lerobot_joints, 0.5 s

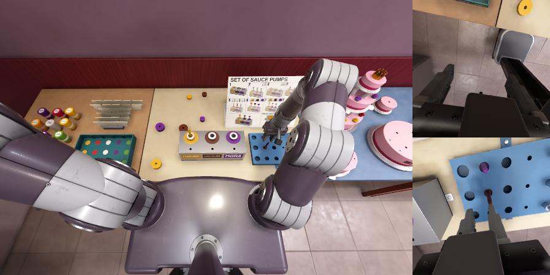R joints 21 34 35 94 1 17 -22, 398 -314 131, -1 1 -100, 1 -100 -1, 26. L joints 71 -10 28 127 0 35 -71, 140 414 318, 0 0 -100, 1 -100 0, 94. Torso joints 843. Base. Head 0 62. Camera 6 0 880, 47 0 -88, 0 -100 0
{"right_j1.pos": 20.5, "right_j2.pos": 33.8, "right_j3.pos": 34.8, "right_j4.pos": 94.5, "right_j5.pos": 1.2, "right_j6.pos": 17.4, "right_j7.pos": -22.1, "right_grip.pos": 27, "left_j1.pos": 70.9, "left_j2.pos": -9.6, "left_j3.pos": 27.9, "left_j4.pos": 126.7, "left_j5.pos": 0.4, "left_j6.pos": 35.3, "left_j7.pos": -70.7, "left_grip.pos": 100, "t1.pos": 843.3, "forward.pos": 0.0, "left.pos": 0.0, "turn_left.pos": 0.0, "pan.pos": 0.0, "tilt.pos": 61.9}

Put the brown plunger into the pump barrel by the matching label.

{"right_j1.pos": 23.2, "right_j2.pos": 36.5, "right_j3.pos": 34.8, "right_j4.pos": 92.1, "right_j5.pos": -0.5, "right_j6.pos": 16.7, "right_j7.pos": -23.2, "right_grip.pos": 27, "left_j1.pos": 70.8, "left_j2.pos": -9.6, "left_j3.pos": 27.9, "left_j4.pos": 126.7, "left_j5.pos": 0.3, "left_j6.pos": 35.2, "left_j7.pos": -70.6, "left_grip.pos": 100, "t1.pos": 843.3, "forward.pos": 0.0, "left.pos": 0.0, "turn_left.pos": 0.0, "pan.pos": 0.0, "tilt.pos": 61.9}
